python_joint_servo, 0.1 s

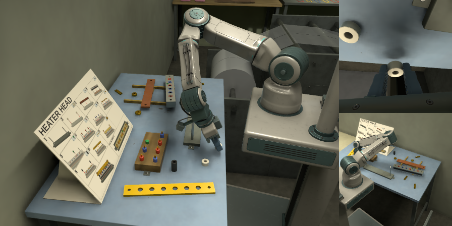R joints -163 -73 -112 131 -61 68 74, 256 187 39, -41 -19 -89, 42 -91 0, 25. Torso joints 550. Base. Camera 162 1023 702, 27 -80 -54, -95 -32 -1
arm.servo_j([-2.843, -1.269, -1.949, 2.288, -1.072, 1.180, 1.283])
arm.gripper.move(0.025)
torso.move(0.550)
base.move(0.000, 0.000, 0.000)

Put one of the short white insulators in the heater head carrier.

arm.servo_j([-2.775, -1.194, -1.831, 2.270, -0.943, 1.270, 1.212])
arm.gripper.move(0.000)
